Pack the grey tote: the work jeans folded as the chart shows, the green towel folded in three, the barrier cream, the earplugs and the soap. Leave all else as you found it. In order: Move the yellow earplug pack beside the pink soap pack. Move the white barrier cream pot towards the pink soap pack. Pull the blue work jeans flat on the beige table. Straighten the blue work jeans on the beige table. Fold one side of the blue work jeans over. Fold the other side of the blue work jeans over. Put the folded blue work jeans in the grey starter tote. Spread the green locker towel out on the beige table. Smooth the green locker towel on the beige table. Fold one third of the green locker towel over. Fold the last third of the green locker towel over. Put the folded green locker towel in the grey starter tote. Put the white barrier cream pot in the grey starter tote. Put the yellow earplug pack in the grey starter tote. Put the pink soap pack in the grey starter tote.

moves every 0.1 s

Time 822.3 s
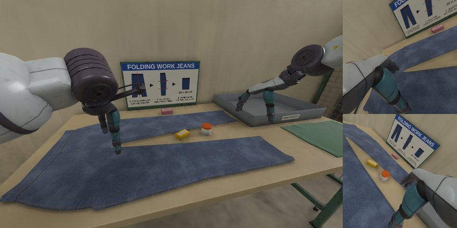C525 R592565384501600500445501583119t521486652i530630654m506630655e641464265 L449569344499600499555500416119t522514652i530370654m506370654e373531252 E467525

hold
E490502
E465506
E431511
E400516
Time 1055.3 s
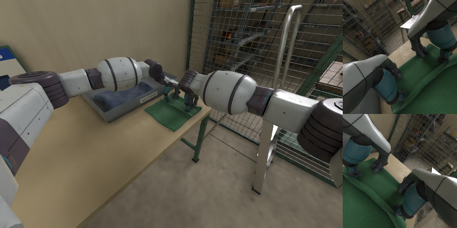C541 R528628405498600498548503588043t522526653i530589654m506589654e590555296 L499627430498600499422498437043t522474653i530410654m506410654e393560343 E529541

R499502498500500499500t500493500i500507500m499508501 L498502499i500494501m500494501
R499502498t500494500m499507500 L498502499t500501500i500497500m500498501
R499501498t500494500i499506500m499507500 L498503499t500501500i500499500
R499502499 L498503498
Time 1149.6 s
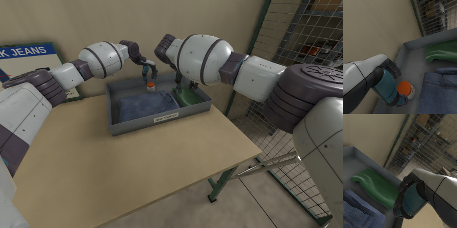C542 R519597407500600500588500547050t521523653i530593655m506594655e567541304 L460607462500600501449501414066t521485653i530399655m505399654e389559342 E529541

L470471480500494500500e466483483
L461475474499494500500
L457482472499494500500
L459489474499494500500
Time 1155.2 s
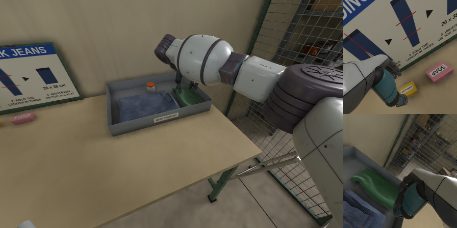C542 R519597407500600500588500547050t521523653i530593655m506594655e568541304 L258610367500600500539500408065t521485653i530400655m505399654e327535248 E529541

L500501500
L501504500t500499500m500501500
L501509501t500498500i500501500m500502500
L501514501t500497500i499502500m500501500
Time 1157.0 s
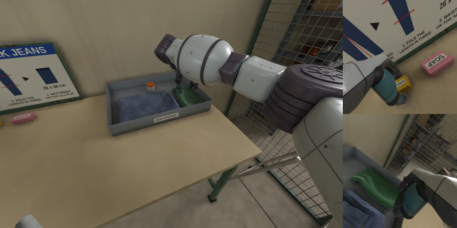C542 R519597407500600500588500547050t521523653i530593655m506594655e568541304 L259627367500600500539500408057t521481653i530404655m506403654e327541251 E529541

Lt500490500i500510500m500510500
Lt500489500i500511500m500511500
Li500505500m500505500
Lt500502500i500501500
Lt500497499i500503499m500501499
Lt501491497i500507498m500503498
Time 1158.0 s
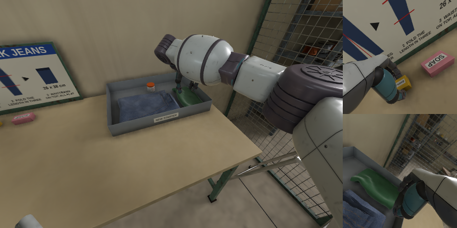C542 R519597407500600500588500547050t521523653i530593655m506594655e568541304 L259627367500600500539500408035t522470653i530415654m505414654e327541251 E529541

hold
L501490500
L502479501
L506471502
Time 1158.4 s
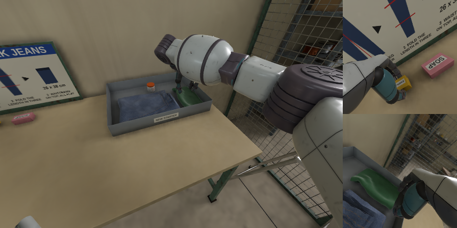C542 R519597407500600500588500547050t521523653i530593655m506594655e568541304 L260623367500600500539500408035t522470653i529415654m505414654e327539250 E529541

L511470504
L522473508
L533478513500501499500e500485495
L544482518e501484496
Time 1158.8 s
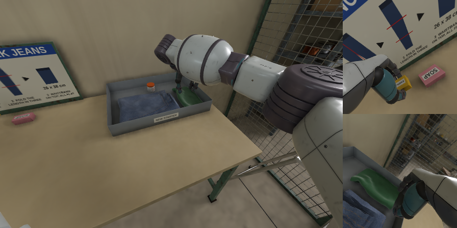C541 R519597407500600500588500547050t521523653i530593655m506594655e568541304 L266612370500600500539500408035t522470653i529415654m505414654e327532248 E529541

L549484520e502482498
L551487520e502482503
L549489520e503484504
L547491520e502489508
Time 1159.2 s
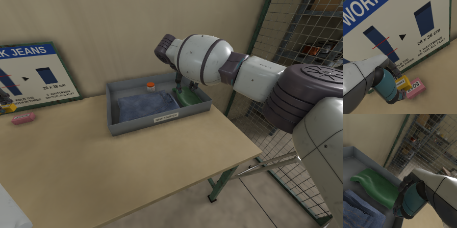C542 R519597407500600500588500547050t521523653i530593655m506594655e567541304 L288606379500600500538500408035t522470653i529415654m505414654e328524248 E529541

L546492519
L545493519
L545493518
L545493519
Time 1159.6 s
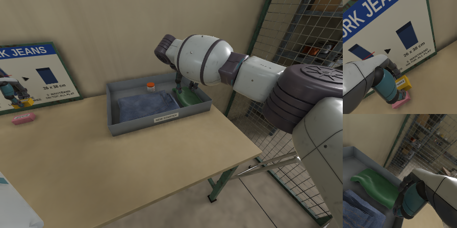C542 R519597407500600500588500547050t521523653i530593655m506594655e568541304 L305603386500600500538500408035t522470653i529415654m505414654e329521252 E529541

L546494520e502502515
L546494521
L545495520t500488498i500509498
L545495520
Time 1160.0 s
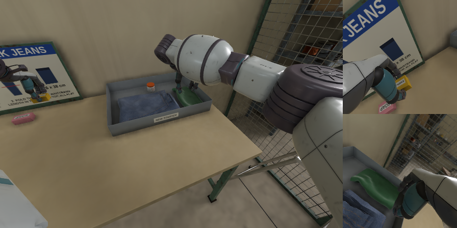C542 R519597407500600500588500547050t521523653i530593655m506594655e568541304 L326600396500600500538500408035t522470653i529415654m505414654e330521259 E529541

L546495520
L546495521
L546496520e504513523
L545497521
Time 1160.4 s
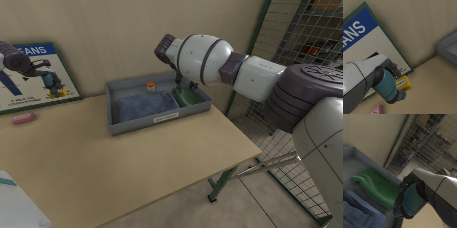C541 R519597407500600500588500547050t521523653i530593655m506594655e568541304 L342598403500600500538500408035t521470653i530415654m505414654e331524268 E529541

L545497521
L545499521
L546499521
L546499521
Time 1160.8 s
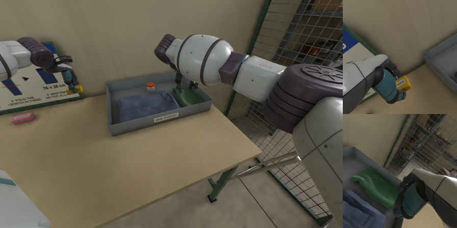C542 R519597407500600500588500547050t521523653i530593655m506594655e568541304 L361597412500600500538500408035t521470653i530415654m505414654e335530280 E529541

L545499521
L545500521
L546501522
L546501523
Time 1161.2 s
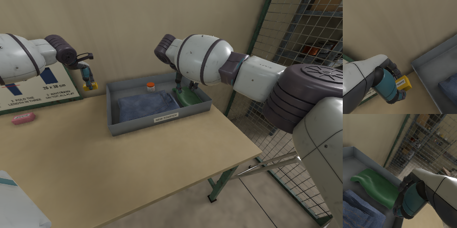C542 R519597407500600500588500547050t521523653i530593655m506594655e568541304 L382597422500600500538500408035t521470653i530415654m505414654e340537294 E529541

L547501523
L547502523
L547503524
L545503524e527517534
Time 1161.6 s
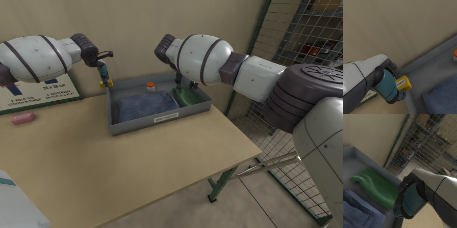C542 R519597407500600500588500547050t521523653i530593655m506594655e568541304 L401598432500600500538500408035t521470653i530415654m505414654e350546309 E529541

L545504523
L543503523
L543505521
L540506520
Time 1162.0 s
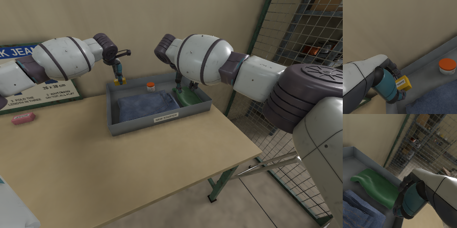C542 R519597407500600500588500547050t521523653i530593655m506594655e568541304 L420599442500600499538499408035t521470653i530415654m505414654e363553323 E529541

L539508520
L538518520
L537528519e531514521
L527534513e522512514
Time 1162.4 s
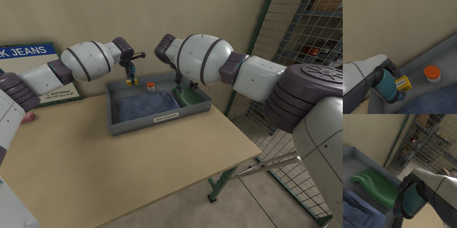C541 R519597407500600500588500547050t521523653i530593655m506594655e568541304 L434604449500600499538499408035t521470653i530415654m505414654e376559333 E529541

L514533507
L503528502
L500520500
L499510500
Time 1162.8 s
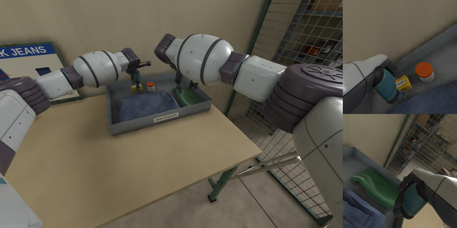C542 R519597407500600500588500547050t521523653i530593655m506594655e568541304 L439617452500600500538500408035t521470653i530415654m505414654e379562335 E529541

hold
L500501500
hold
hold
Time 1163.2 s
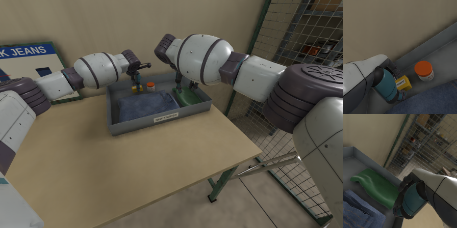C542 R519597407500600500588500547050t521523653i530593655m506594655e568541304 L439619452500600500538500408035t521470653i530415654m505414654e379563335 E529541

L499501501
L499503503
L499505504
L499505503
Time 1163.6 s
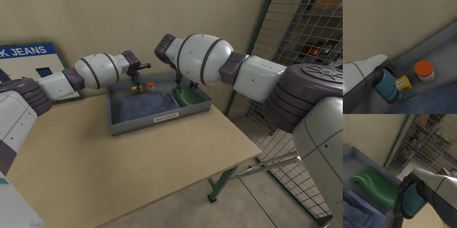C542 R519597407500600500588500547050t521523653i530593655m506594655e568541304 L439620453500600500538500408035t521470653i530415654m505414654e380563335 E529541

L499505502
L499505502
L499505501
L499506501
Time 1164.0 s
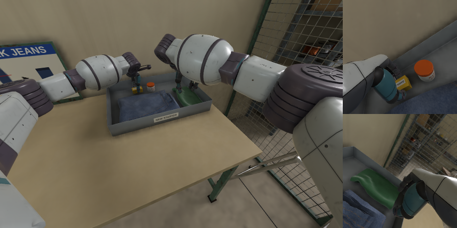C542 R519597407500600500588500547050t521523653i530593655m506594655e568541304 L438622454500600500538500408035t521470653i530415654m505414654e380564335 E529541

L500506500
L500506500
L500506500
L500506500
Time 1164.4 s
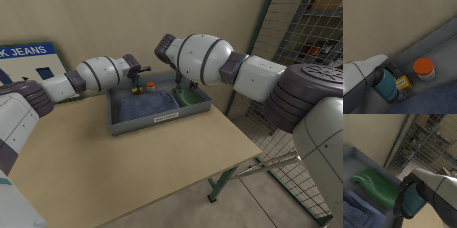C542 R519597407500600500588500547050t521523653i530593655m506594655e568541304 L438625454500600500538500408035t521470653i530415654m505414654e380565335 E529541

L500506500
L500506500
L500500500
hold
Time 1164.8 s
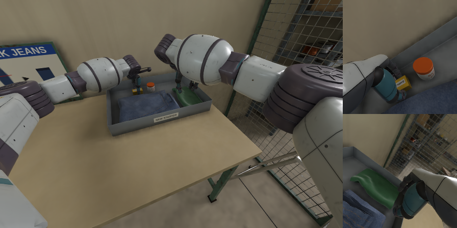C541 R519597407500600500588500547050t521523653i530593655m506594655e568541304 L438625454500600500538500408035t521470653i530416654m505415654e381566335 E529541

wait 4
Lt500493499i500505499m500503499
Lt500499500i500501500m500501500
Lt500501500i500499500m500499500
hold
Lt500501500i500499500m500499500
Li500499500m500499500
Lt500504500i500495500m500495500
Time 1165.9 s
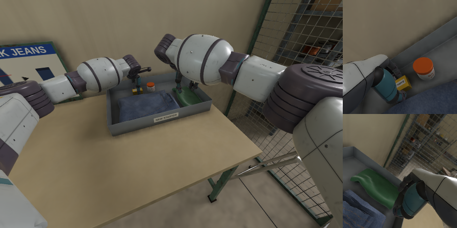C542 R519597407500600500588500547050t521523653i530593655m506594655e568541304 L438625454500600500538500408040t521473653i530413654m505413654e381565335 E529541

Lt500505500i500494500m500495500
Lt500503500
Li500498500m501498500
hold
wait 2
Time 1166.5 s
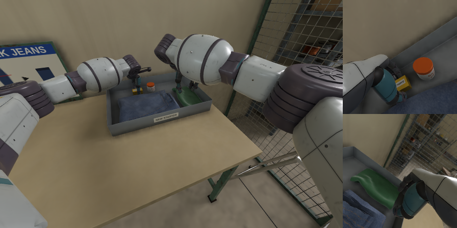C542 R519597407500600500588500547050t521523653i530593655m506594655e568541304 L438625454500600500538500408049t521477653i530408655m506408654e381565335 E529541

L500490500t501500500
L499479500
L498468499500499499500
L495464496t500501500i500499500m500499500
